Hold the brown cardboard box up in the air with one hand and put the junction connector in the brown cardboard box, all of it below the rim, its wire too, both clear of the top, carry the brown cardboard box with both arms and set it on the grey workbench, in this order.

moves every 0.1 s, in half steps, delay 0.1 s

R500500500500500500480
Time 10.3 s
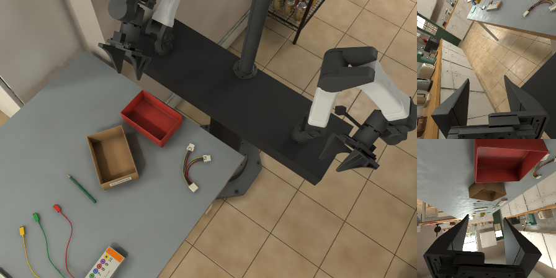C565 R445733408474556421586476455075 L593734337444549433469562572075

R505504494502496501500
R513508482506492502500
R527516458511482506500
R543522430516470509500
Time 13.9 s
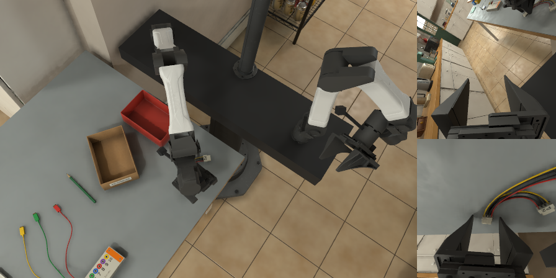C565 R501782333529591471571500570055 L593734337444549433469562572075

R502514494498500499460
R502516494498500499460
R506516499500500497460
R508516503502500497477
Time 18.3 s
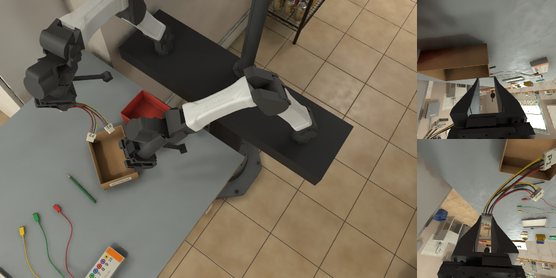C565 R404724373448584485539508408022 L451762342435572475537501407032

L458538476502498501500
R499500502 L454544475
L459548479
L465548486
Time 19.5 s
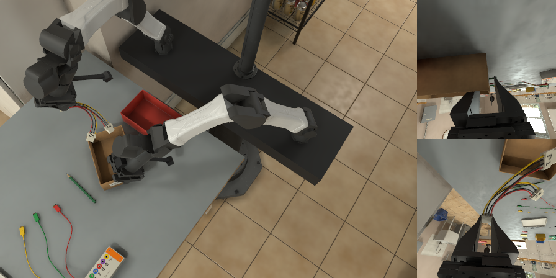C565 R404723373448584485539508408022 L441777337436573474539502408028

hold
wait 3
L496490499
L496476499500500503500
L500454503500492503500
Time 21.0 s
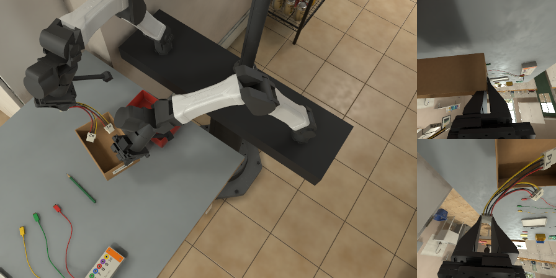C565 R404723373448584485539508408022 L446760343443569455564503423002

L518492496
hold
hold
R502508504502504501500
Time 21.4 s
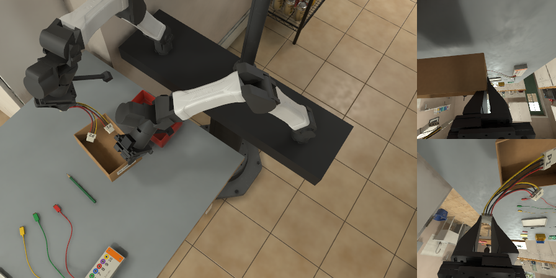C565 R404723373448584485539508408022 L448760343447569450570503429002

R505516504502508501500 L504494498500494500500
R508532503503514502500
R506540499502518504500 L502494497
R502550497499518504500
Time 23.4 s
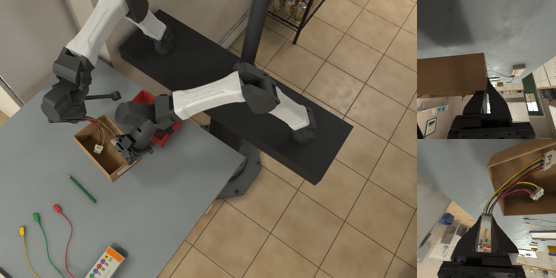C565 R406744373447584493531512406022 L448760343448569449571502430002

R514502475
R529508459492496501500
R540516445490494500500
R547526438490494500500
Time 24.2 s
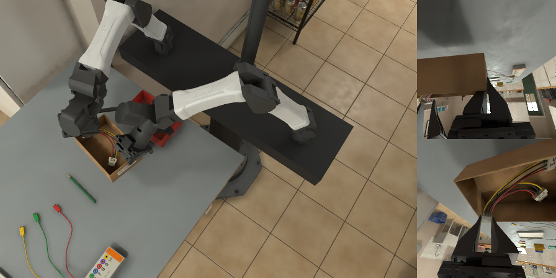C565 R416750363448584486537508408022 L448760343448569449571502430002

R493550472473500519500
R484540468470500523500
R483528467471502521500
R483512467
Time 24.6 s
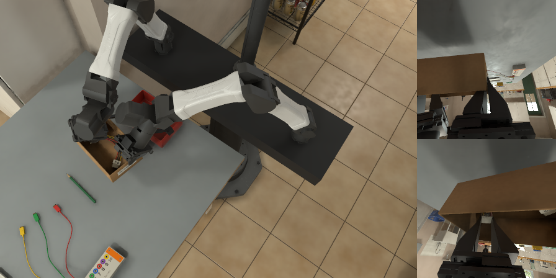C565 R418761364444580481538505408022 L448760343448569449571502430002

R483496469480500513500
hold
R489488482490500507500
hold
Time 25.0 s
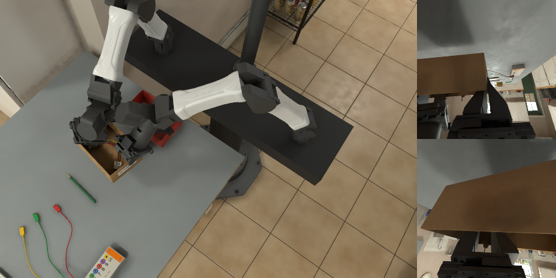C565 R416762361440576476538500407022 L448760343449569449572502430002

hold
hold
R496492495496500505511
hold
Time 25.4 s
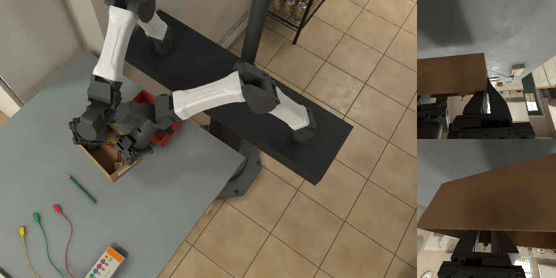C565 R416762360439575475538499407022 L448760343449569449572502430002

R495494496498500503500
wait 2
R498488496499500502500
R500478497500500497500
R500458500504500491500
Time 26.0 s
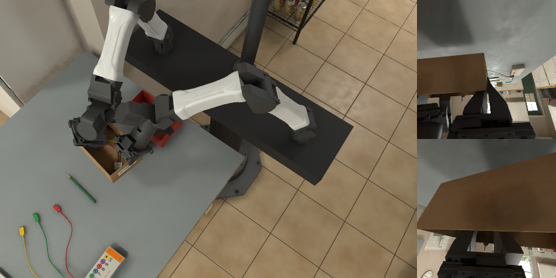C565 R416762360439575474537499407033 L448760343449569449572502430002

R504438508508500483505
R507426523514496475500
R512426544519492472500
R517442563517478481500
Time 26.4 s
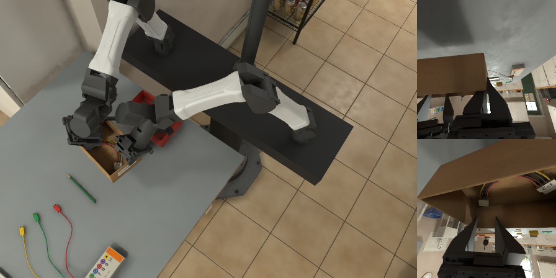C565 R414753358441576473537496407038 L448759343449569449572502431002

R525464579512460497500
R532486587504446511500
R529498575496438522500
R516496542486442525500
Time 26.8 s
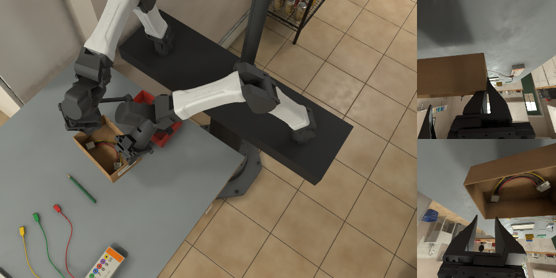C565 R417746369449581473546500411038 L448759343449569449572502431002

R505488514482452524500
R498484493483466519500
hold
hold
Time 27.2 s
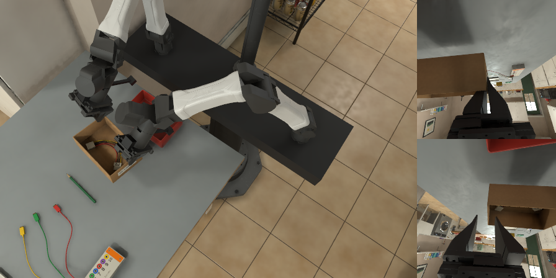C565 R420747378450576459565502424038 L448759343449569449572502431002

hold
R496494489495494504500
R492500487495494504500
R489508482492492504500
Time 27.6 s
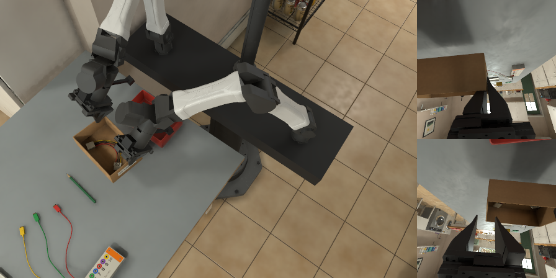C565 R419746376449573454568502427038 L448759343449569449572502431002

R477522470487488508500
R469536461483486509500
R467542457483486509500
R470538454
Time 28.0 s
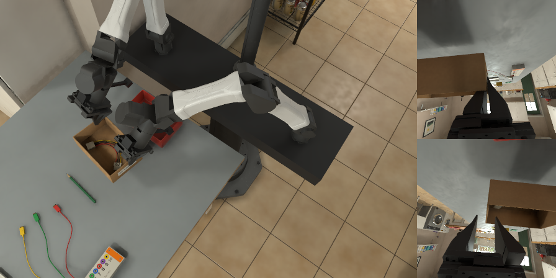C565 R417749376449571452570502429038 L448759343449569449572502431002

R475528456
R482522464
R489512474
R493504482
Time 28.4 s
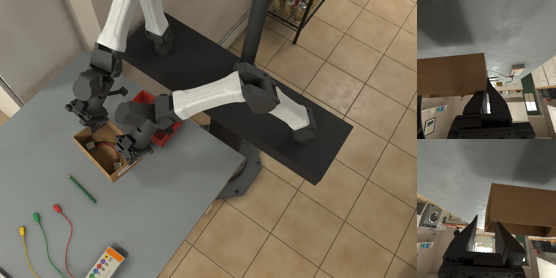C565 R414756371449568447573501431038 L448759343449569449572502431002

hold
R497498490496496502462
hold
hold
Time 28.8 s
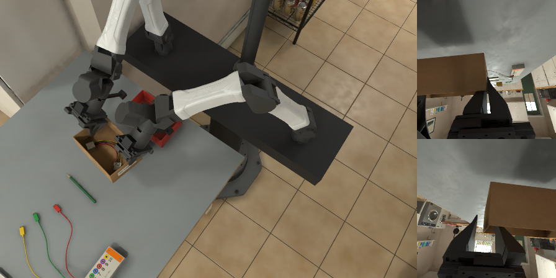C565 R413757370449566445573500432036 L448759343449569449572502431002

hold
hold
hold
R509500492 L508496496
R519500485 L518496489
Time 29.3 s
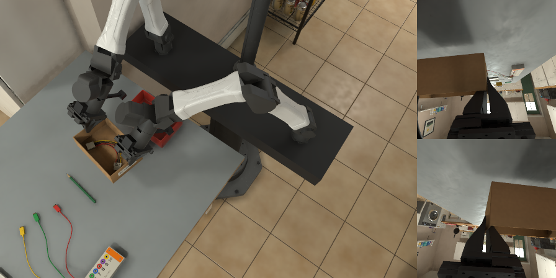C565 R413757370449566445573500432002 L448759343449569449572502431002

R539500472500498500500 L538494476
R559498459501500498500 L558492464501504498500
R576496447 L573490450
R588496441504504498500 L585488441504508498500
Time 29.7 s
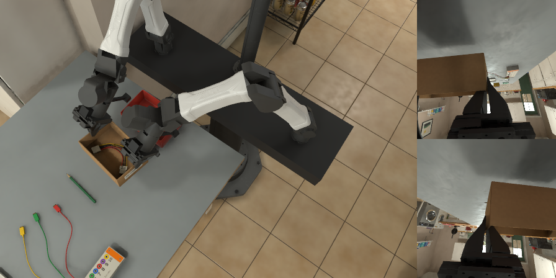C565 R419757365451567444574499433002 L455760339451570448574502433002

R593498440 L589490439504508498500
R595498441507506498500 L592490439504510498500
R597502445507508498500 L592492439504510498500
R597506448508508499500 L592496439504512498500
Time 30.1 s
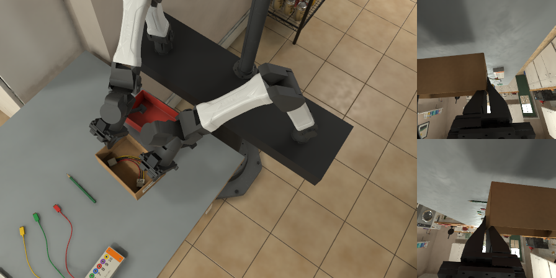C565 R435755354453568443575497434002 L470759328452571448574501433002

R594516453508510499500 L589506439504512498500
R588530457508508499500 L585518444504512498500
R574550466 L571540453
R557568475 L554558466
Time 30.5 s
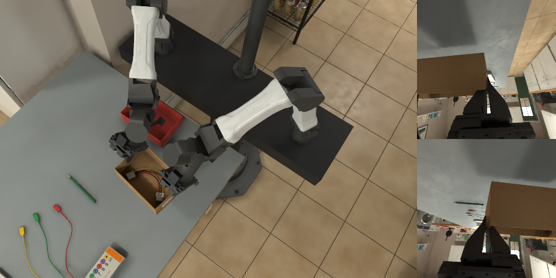C565 R450757344454570445574496433002 L485760318454574451574501432002

R537576485506506505500 L537568475500510503500
R521574489 L522566481
R506562492 L506554482
R495548496501504508500 L495540486
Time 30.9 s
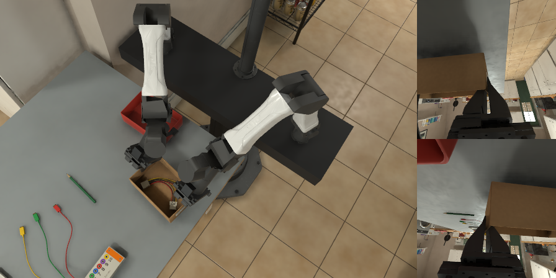C565 R459769341455572447573496432002 L493772315455576454573501431002

R490538500 L490530487
R489530502 L487522490
R488524503 L489514492
hold
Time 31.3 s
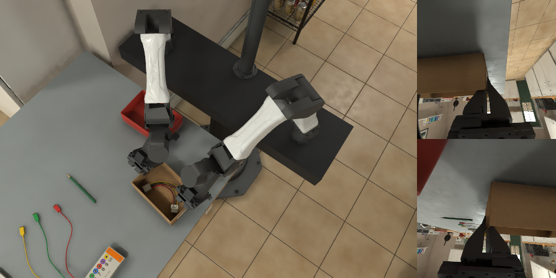C565 R459774340454572447573496432002 L494777314453575454572502431002

L491502496
hold
R500500500500500500500 L500500500500500500500
hold
hold
hold
R500500500 L500500500
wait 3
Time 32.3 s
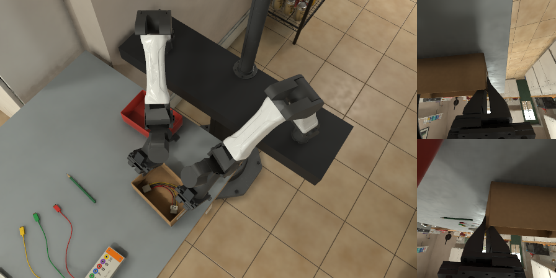C565 R459774340454571447573496431002 L493777314453574453572502431002

R500502500500500500530 L500500500500500500530
hold
hold
hold
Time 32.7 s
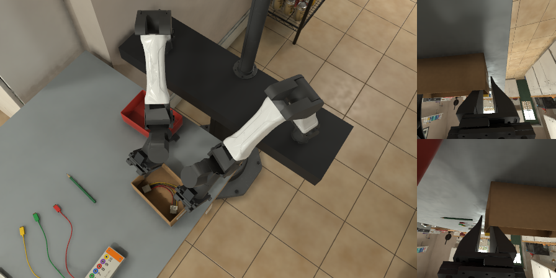C565 R459774340454571447573496431028 L493777314453574453572502431028

hold
R499498504502500501500 L499494502500502500500
R497494510505502504500 L499486502499504502500
R498476519 L504464508
R504450528504502505528 L512440517499506502528
R507424540 L528422526
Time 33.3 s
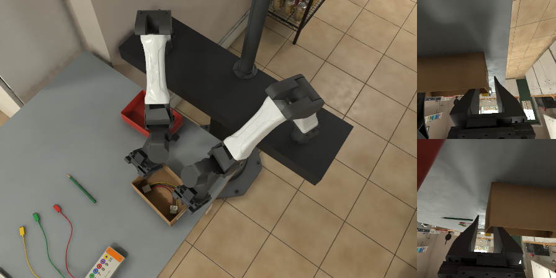C565 R459774340454571447573497431032 L493776314452574453572502431032

R509412557 L546418535
R505414582 L569420548
R503418605 L588426562504502491500
R499426617509504502500 L601436569
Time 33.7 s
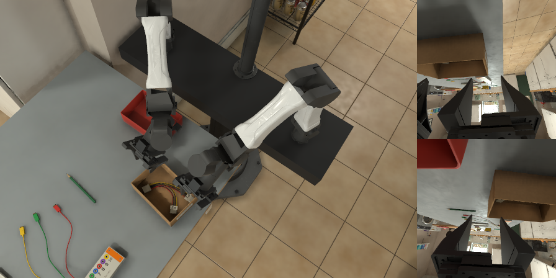C565 R461761345453569445573496432060 L496762317448570451571504430060

R497434616 L604446569
R497448600 L594460559
R496464578 L576474545
R496482555 L554490531
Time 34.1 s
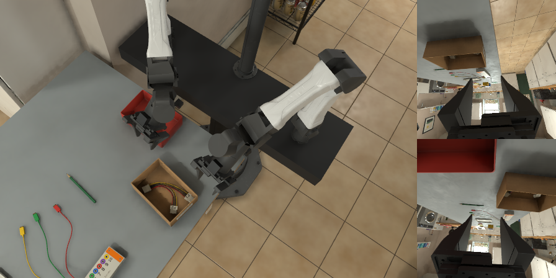C565 R462749360453570446573496432060 L508750325448570452570504429060

hold
L523506513
hold
hold
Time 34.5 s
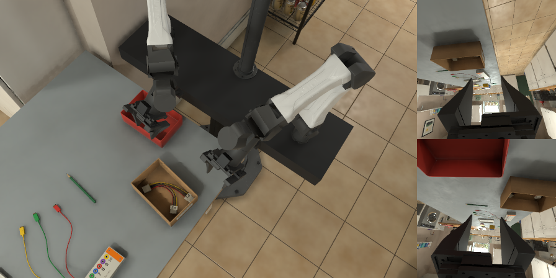C565 R462746366453571448573498431060 L514748328450572453570503429060

hold
hold
hold
hold
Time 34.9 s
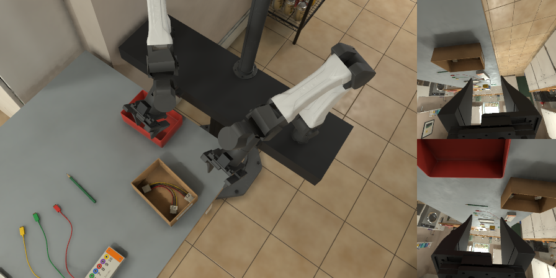C565 R462746366453571448573498431060 L514748329450573453570503429060

hold
hold
hold
hold
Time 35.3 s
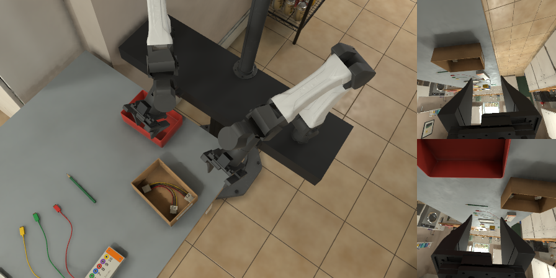C565 R462746366453571448573498431060 L514748329450573453570503429060

done
